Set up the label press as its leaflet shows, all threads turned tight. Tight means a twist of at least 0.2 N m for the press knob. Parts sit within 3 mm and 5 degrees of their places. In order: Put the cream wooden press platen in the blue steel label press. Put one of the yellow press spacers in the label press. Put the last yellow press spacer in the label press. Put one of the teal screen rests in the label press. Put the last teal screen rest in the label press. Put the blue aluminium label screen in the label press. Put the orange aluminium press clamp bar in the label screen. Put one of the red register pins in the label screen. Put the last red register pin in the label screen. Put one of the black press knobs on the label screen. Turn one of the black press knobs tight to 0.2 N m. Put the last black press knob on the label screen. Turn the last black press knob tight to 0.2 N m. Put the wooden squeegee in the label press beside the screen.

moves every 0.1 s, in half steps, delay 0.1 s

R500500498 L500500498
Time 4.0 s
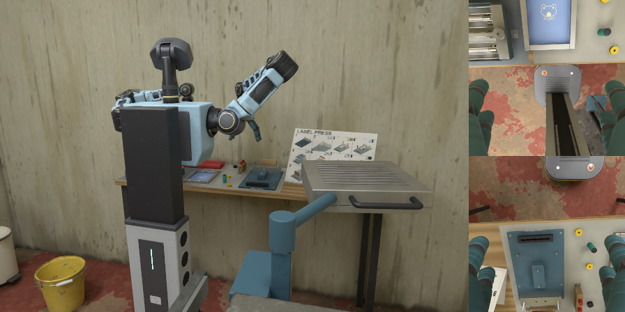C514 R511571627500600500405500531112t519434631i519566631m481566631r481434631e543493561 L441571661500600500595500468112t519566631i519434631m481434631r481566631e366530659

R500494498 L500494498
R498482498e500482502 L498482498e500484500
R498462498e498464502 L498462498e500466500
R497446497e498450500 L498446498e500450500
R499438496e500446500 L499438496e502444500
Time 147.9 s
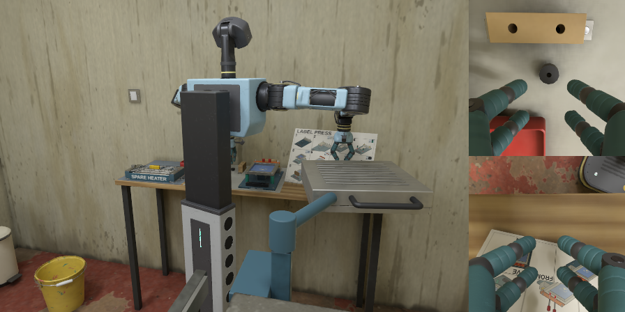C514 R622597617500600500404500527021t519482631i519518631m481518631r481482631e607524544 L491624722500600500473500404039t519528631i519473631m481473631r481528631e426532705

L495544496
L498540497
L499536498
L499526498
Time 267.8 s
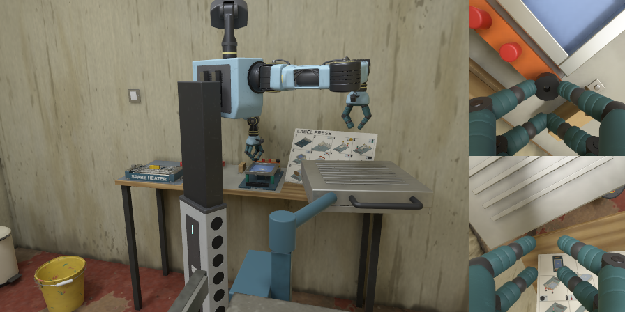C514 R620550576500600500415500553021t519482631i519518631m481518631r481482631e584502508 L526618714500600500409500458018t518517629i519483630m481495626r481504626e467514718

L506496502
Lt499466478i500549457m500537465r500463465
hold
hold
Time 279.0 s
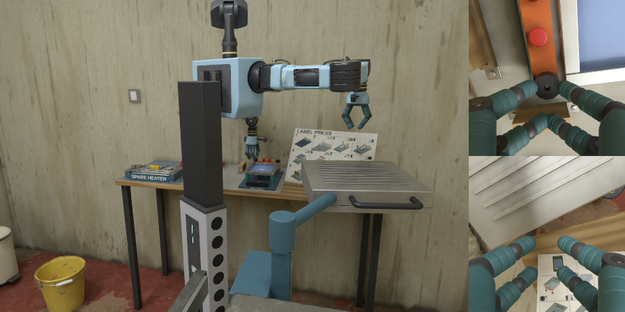C514 R620550576500600500415500553021t519482631i519518631m481518631r481482631e583501508 L524618711500600500458500409018t518517630i519483630m481496626r481505626e464515718

L506498510498590500500
L510496510498614500500
L512496510498618500500
L508496506500588500500
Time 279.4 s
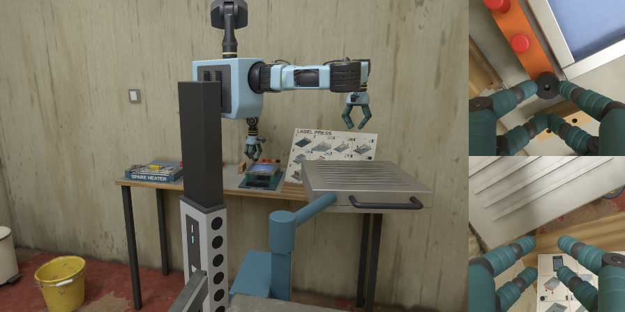C514 R620550576500600500415500553021t519482631i519518631m481518631r481482631e583502508 L525618713500600500424500435018t518517629i519483630m481496626r481505626e466514718

L504496502
L500496500500520500500
Lt500466480m500534469
hold
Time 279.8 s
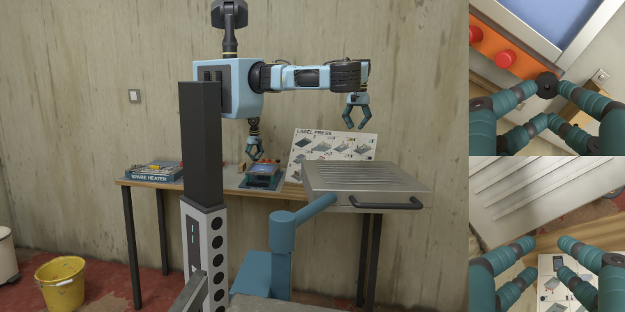C514 R620550576500600500415500553021t519482631i519518631m481518631r481482631e583502508 L527618714500600500405500467018t519517630i519483630m481496626r481505626e467513718

hold
hold
L496498498500494500500t500481492i500529484m500520487r500480487
L494498496500484500500t499500500i500499500m500501500r500501500
L490498494500450500500t500502500i500498500m500498500r500502500
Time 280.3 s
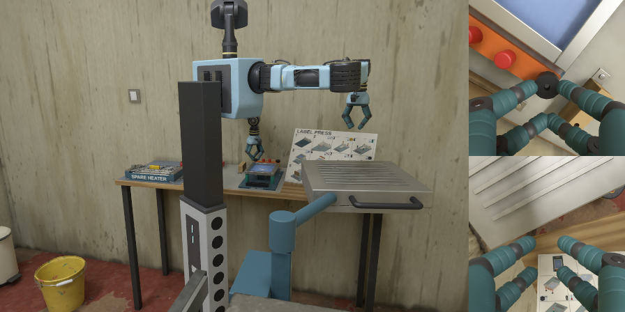C514 R620550576500600500415500553021t519482631i519518631m481518631r481482631e583502508 L527618714500600500405500467018t519517630i519483630m481496626r481505626e468513718

L486498490500416500500t500504500i500496500m500496500r500504500
L484498488500392500500t500506500i500496500m500489501r500509501e488500500
L484498486500380500500t500506501i500495500m500487503r500512503e488500500
L486498484500378500500t500502501m500487503r500512503
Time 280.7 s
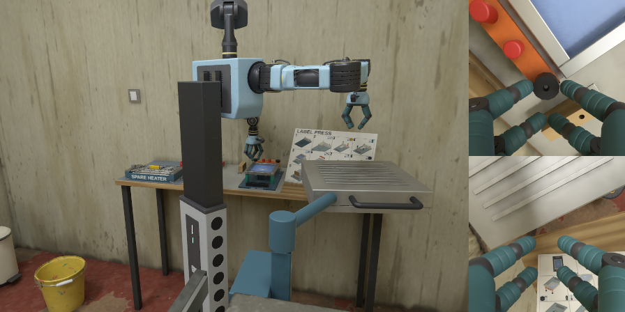C514 R620550576500600500415500553021t519482631i519518631m481518631r481482631e584502508 L525617713500600500425500434027t519522630i519478631m481491627r481510627e466514718

L490500482500382500500i500499500m500491503r500509503
L492500486500416500500m500494502
L496500492500452498500r500503501
hold
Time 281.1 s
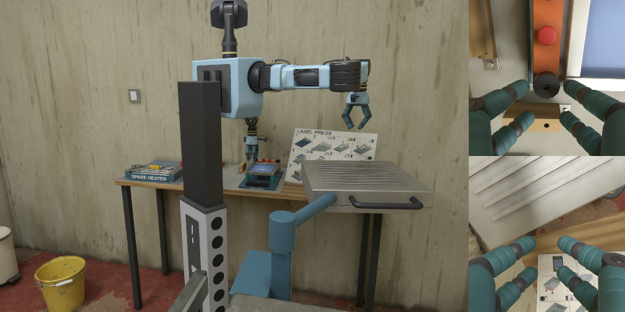C514 R620550576500600500415500553021t519482631i519518631m481518631r481482631e584501509 L523617710499600500480500402032t519524631i519475631m481478631r481522630e464515718

Lt500501500m500498500r500502500
L498498500500500500500
Lm500499500
hold
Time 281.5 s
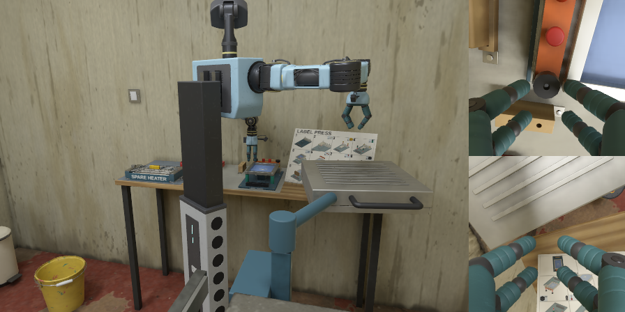C514 R620550576500600500415500553021t519482631i519518631m481518631r481482631e584501509 L523617710500600500488500401033t519525631i519476631m481476631r481524631e463515718

Lt500490500i500510500m500510500r500490500
Lt500490497i500515496m500515496r500485496
L498500500500502500500t500497500i500503500m500504500r500497500
Li500499500m500503501r500497501
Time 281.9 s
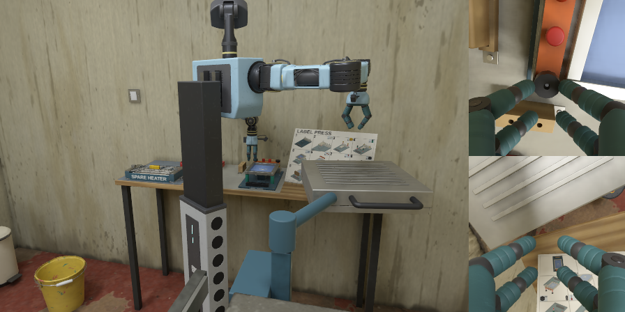C514 R620550576500600500415500553021t519482631i519518631m481518631r481482631e584501509 L523617710500600500487500401022t519519631i519481631m481485630r481515629e464515718

L498500498500504500500t500492498i500512496m500509497r500492498
L498500498500506500500t500475489i500536481m500533481r500468482
L498500500500510500500t500464477i500550460m500545460r500455461
L498498502500514500500t500464475i500551455m500538463r500462463
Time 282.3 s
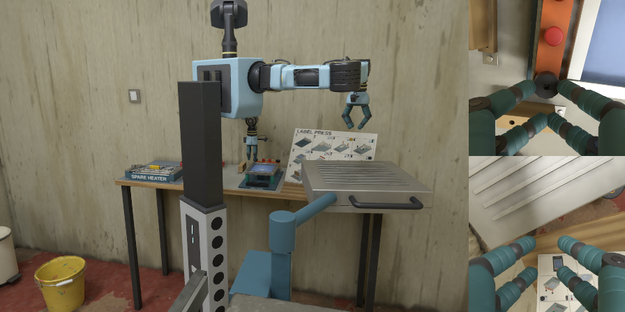C514 R620550576500600500415500553021t519482631i519518631m481518631r481482631e584501509 L523617710500600500485500401019t519517630i519482631m481496626r481506627e464515718

L500498506500538500500t500465477i500550457m500536466r500463466
L502498512500578500500t500466479i500550458m500535468r500464467
L504498514500588500500
L504498510500566498500t499467479i500549459r500464468
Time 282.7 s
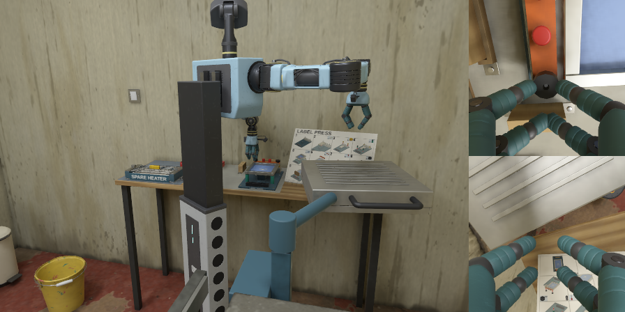C514 R620550576500600500415500553021t519482631i519518631m481518631r481482631e584501509 L524617711499600500459500409018t519516629i519482631m481496626r481505626e464515718

Lt499467480m500534469r500465469
hold
Li500548460m500534470
hold
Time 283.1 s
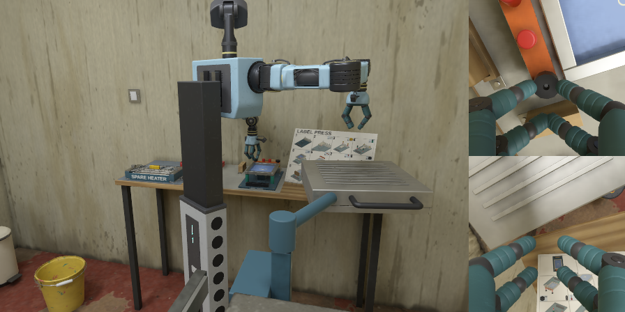C514 R620550576500600500415500553021t519482631i519518631m481518631r481482631e584501509 L524618712500600500441501419018t519516629i519482630m481496626r481505626e464514718

L498498500498502500500
L500498500498512500500
L502498502500524500500
L504498504500540500500e514494500
L504498506500552500500t499468480i500548461r500465470
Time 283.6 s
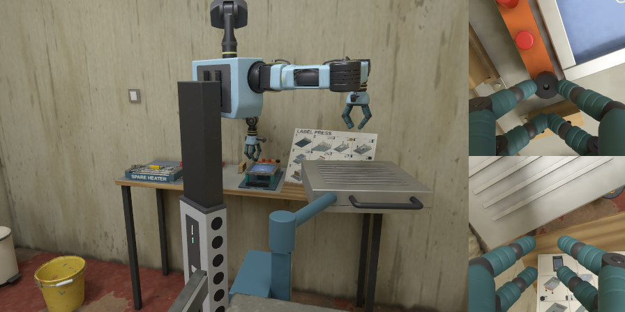C514 R620550576500600500415500553021t519482631i519518631m481518631r481482631e584501509 L524618712500600500437500423018t519516629i519482630m481496626r481505626e465514718

L506498506500558500500
L506498504500558500500
L504498504500542500500
hold
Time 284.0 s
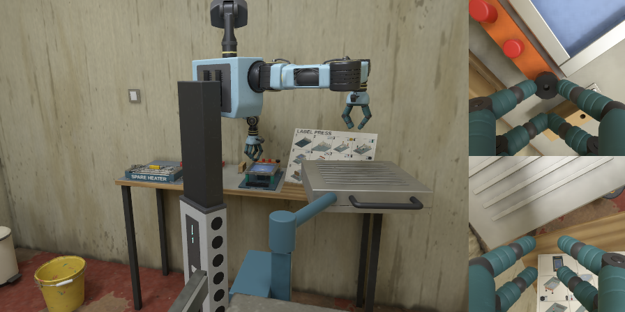C514 R620550576500600500415500553021t519482631i519518631m481518631r481482631e584501509 L525618713500600500417500445018t519516629i519482630m481496626r481505626e466513718

hold
hold
hold
Lt499475487i501540474m500527479r500472479
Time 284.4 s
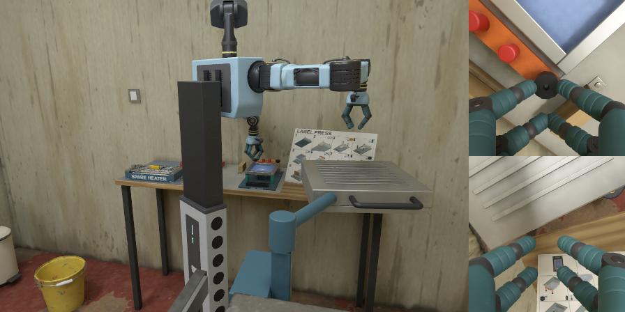C514 R620550576500600500415500553021t519482631i519518631m481518631r481482631e584501509 L526618714500600500412500453018t520516629i519482631m481496626r481506626e467513718

Lt500491497i500516494m500510495r500489495
Lt500501500i500499500m500499500r500501500
L498494498t500503500i500497500m500497500r500503500
L498472498500502500500t500504500i500495500m500496500r500505500
L502448500500498498500t499506500i500494500m500488502r500511502
L522432510506476492500t499504501i500497500m500486503r500512503
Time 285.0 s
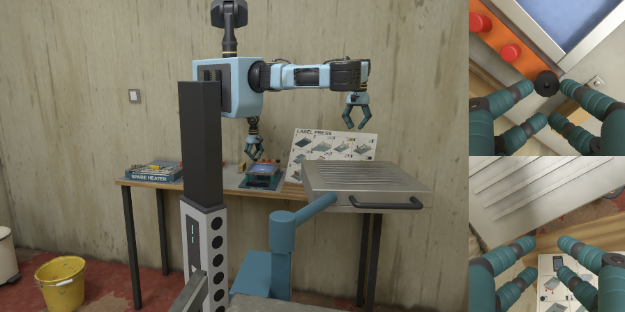C514 R620550576500600500415500553021t519482631i519518631m481518631r481482631e584501509 L526615714500600500411500454026t520521630i519478631m481492627r481510627e466513718

L548434518512448484500m500487503r500511503
L574452529520422478500m500492503r500507502
L592478535526406476500m500495501r500505501
L598504537530402476500m500497501r500503501e588518487
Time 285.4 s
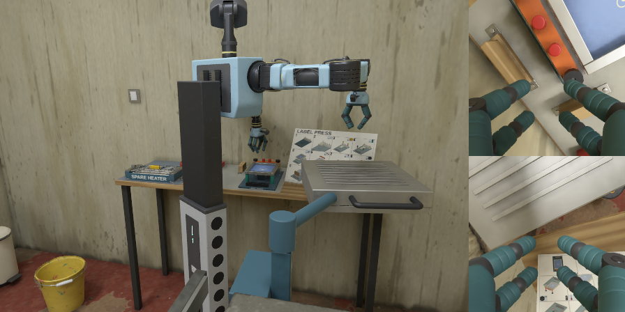C514 R620550576500600500415500553021t519482631i519518631m481518631r481482631e584501509 L536605718508599511435514425032t519524631i519476631m481478631r481522630e468510718

L592526533532410480500
L564542521524436486500
L534550510
L510540502506486496500
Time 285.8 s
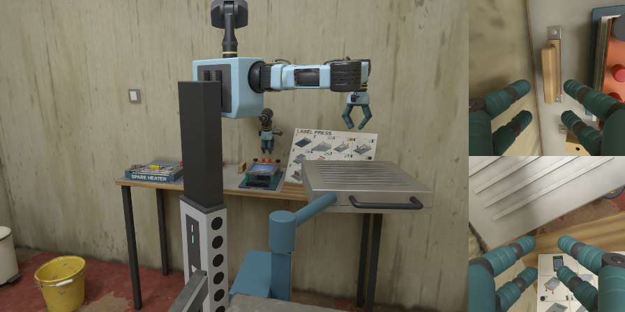C514 R621551576500600500415500553021t519482631i519518631m481518631r481482631e584501508 L549611723508596528471530409032t519524631i519476631m481476631r481524631e481515715

hold
hold
hold
hold
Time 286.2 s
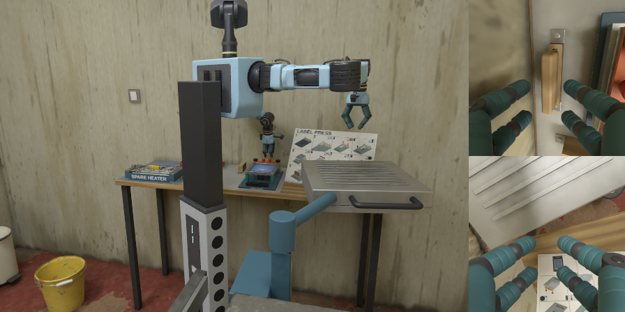C514 R620550576500600500415500553021t519482631i519518631m481518631r481482631e583501508 L549614723508595530473531409032t519524631i519476631m481476631r481524631e483516714

L498500500
hold
L496500500
L496502502
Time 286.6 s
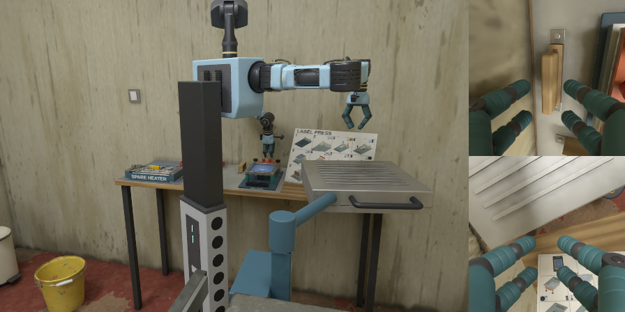C514 R620550576500600500415500553021t519482631i519518631m481518631r481482631e583501508 L549614723508595530473531409032t519524631i519476631m481476631r481524631e483517714

hold
hold
hold
L500514508m500501500r500499500
L502530516t500496499i500506498m500506498r500493498
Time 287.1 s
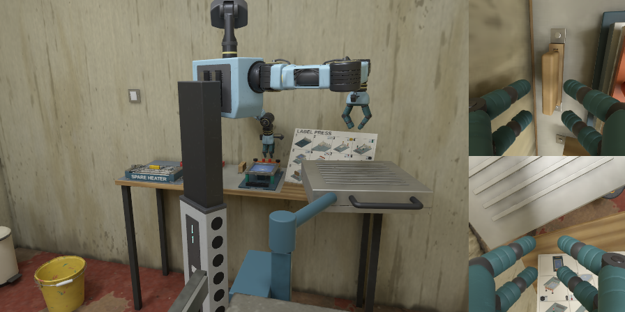C514 R620550576500600500415500553021t519482631i519518631m481518631r481482631e583501508 L549614724508595530473531409032t519524631i519476631m481476631r481524631e483517714

L502542516500498500500t499500500i500501500m500501500r500499500
L500544512t500496499i500507498m500507498r500493498
L498542506t500501501i500498501m500498501r500503501
L498538502
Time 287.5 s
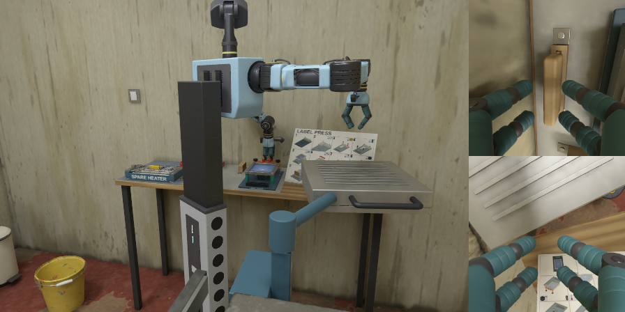C514 R620550576500600500415500553021t519482631i519518631m481518631r481482631e583501508 L550621726508595529474530408025t519521630i519480630m481481630r481519630e486521712

L498528500r500504501
hold
hold
Lm500499500
